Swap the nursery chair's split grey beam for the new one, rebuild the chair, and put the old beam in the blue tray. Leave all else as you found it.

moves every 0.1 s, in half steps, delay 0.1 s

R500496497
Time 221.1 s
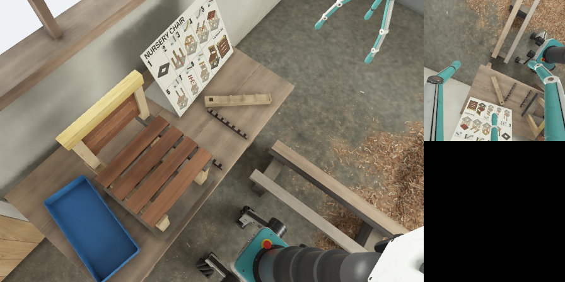C566 R610638396500600500433500426175t500404700i583548700m417548700e687560346

R500494497t500506500i495497500m505497500
R500488497t500512500i490494500m510494500
R499486496t500512500i490494500m510494500
Rt500511500i491495500m509495500
Rt500511500i490495500m510495500
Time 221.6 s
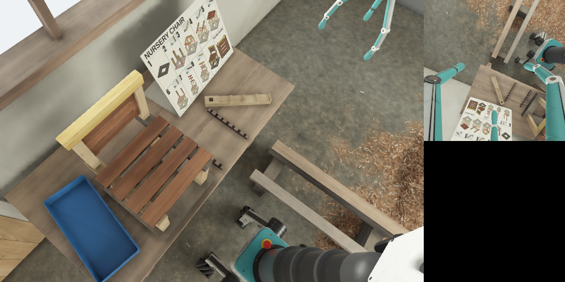C566 R610637397500600500433500426156t500416700i573542700m427542700e687560346

Rt500511500i491495500m509495500
Rt500511500i491495500m509495500
Rt500511500i491494500m509494500
Rt500511500i491494500m509494500
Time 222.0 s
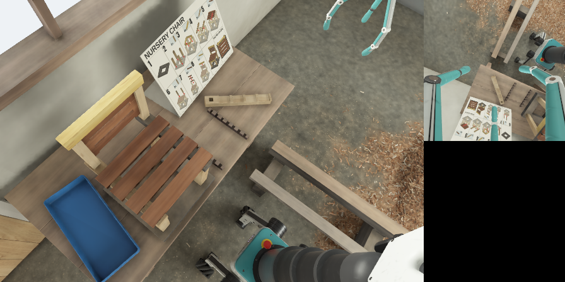C566 R610636396500600500433500426129t500430700i562536700m438536700e687560346

Rt500511500i490494500m510494500
R499496496t500511500i490495500m510495500
Rt500511500i490495500m510495500
R498494494t500512500i490494500m510494500
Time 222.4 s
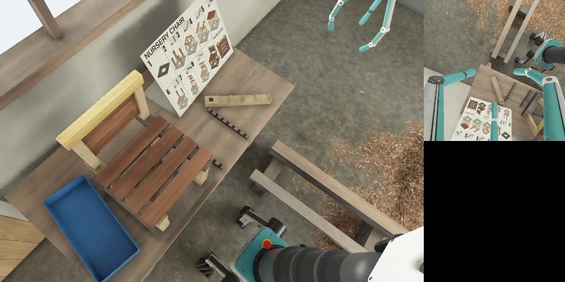C566 R610636396500600500433500426100t500445700i549528700m451528700e687560346

Rt500512500i490494500m510494500
R499496496t500512500i490494500m510494500
Rt500512500i489494500m511494500
Rt500505500i490494500m510494500
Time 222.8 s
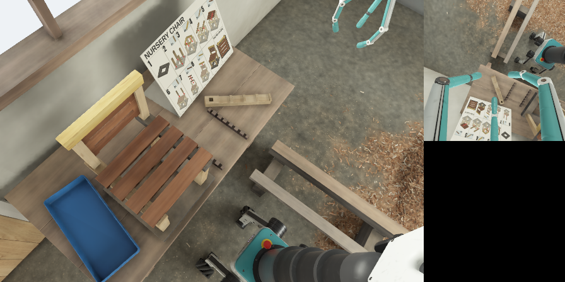C566 R610636396500600500433500426070t500461700i537521700m463521700e687560346

Rt500505500i495497500m505497500
Rt500503499i498499499m502499499
Rt500512498i489494497m511494497 B501500500
Rt500504499i494497499m506497499 B509499503
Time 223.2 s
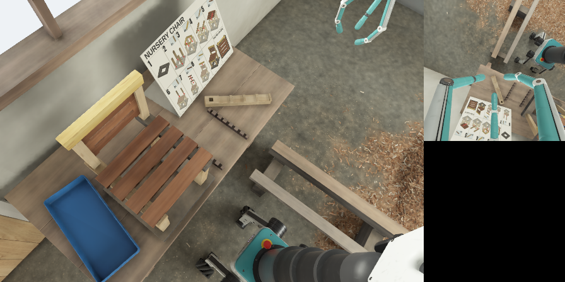C566 R610636396500600500433500426051t500469700i528516700m472516700e687560346

Rt500498501i501500501m499500501 B523498509
Rt500494501 B538496515
R493502505i504502501m496502501 B548495519
B553495521
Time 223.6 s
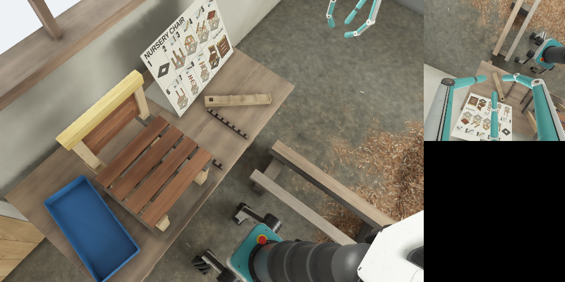C566 R600635403500600500434500424045t500471699i525514699m475514699e678560355

B551495520
B543496517
B530497512
B514499506
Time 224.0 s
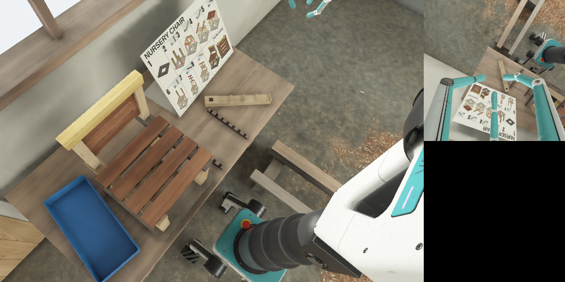C566 R575636420500600499439500421048t500470699i526515700m474515700e657560376

hold
hold
hold
hold
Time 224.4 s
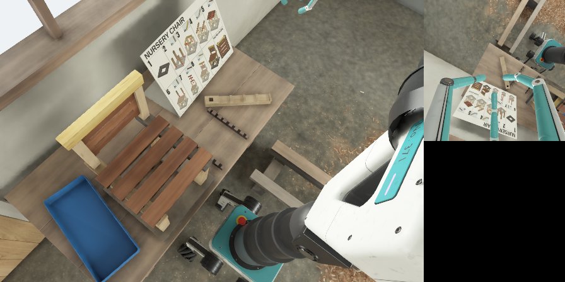C566 R572635421500600500440500420048t500470699i526515700m474515700e653560379

hold
hold
hold
hold
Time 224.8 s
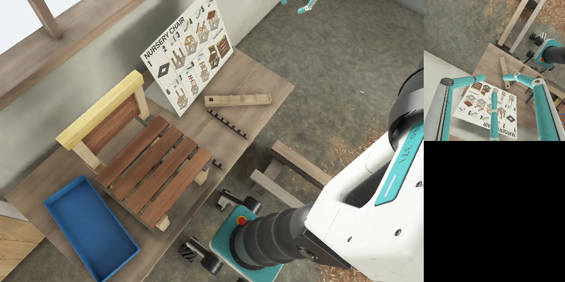C566 R571636422500600500440500420048t500470699i526515700m474515700e653560379

R479494481500498500500
R455488463500492500500
R424482441500482500500
R405480427500470500500
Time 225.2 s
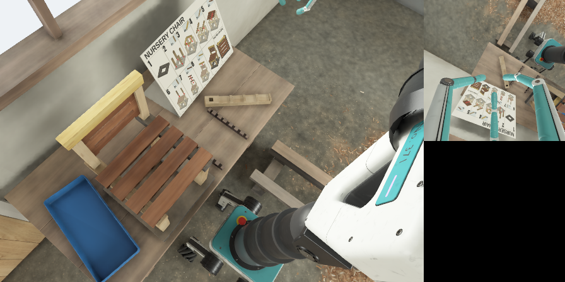C566 R569635420500600500441500419048t500470699i526515700m474515700e652560381

R394478418500462500500
R390478413500458500500
R387476413500458500500
R387478413500458500500
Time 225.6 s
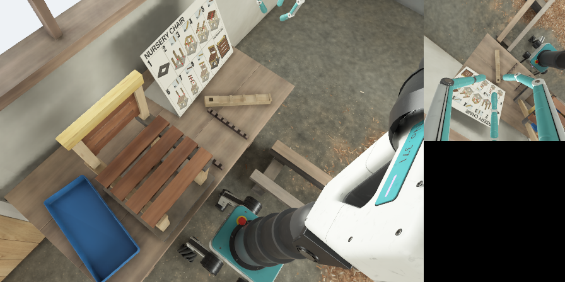C566 R552632408500600500457500410048t500470699i526515700m474515700e642560388

R387478413500458500500
R386478411498456501500
R388476410498456501500
R389476412498458501500
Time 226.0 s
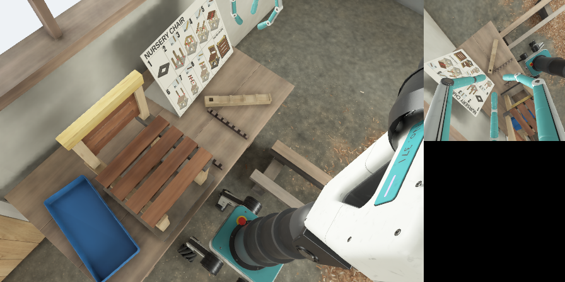C566 R534629394501600500480500402048t500470699i526515700m474515700e624560396

R391476411500458500500
R389476412500458500500
R388476410501456502500
R388476410500456503500
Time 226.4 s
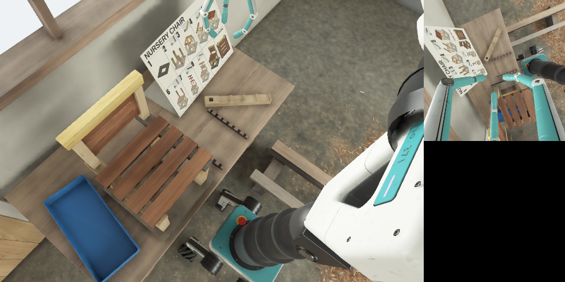C566 R515626380501600500505500400048t500470699i526515700m474515700e603560401

R388478410498458501500
R389478412498458501500
R389478412500458500500
R389480412501458502500
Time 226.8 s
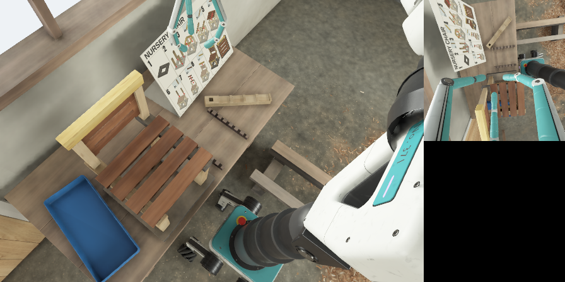C566 R494622364501600500532500405048t500470699i526515700m474515700e573559400

R388482410501456502500
R386484411500456503500
R386488411500456503500
R387490413500458500500
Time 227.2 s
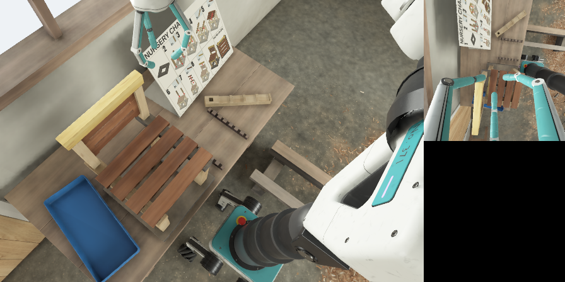C566 R477619351501600500552500415048t500470699i526515700m474515700e556558395

R389496412501458502500e390446433
R390502413501460502500
R400512421500466503500
R418524433500472503500
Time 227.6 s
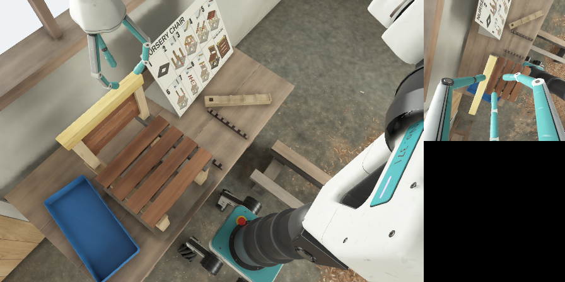C566 R458619337501600500571500430048t500470699i526515700m474515700e536553384

R445534456
R471536476
R490526490
hold
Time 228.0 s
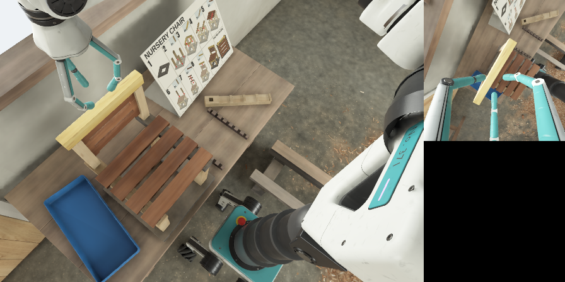C566 R447624329500600500579500439048t500470699i526515700m474515700e526556376

hold
R500500497500500500500
hold
hold
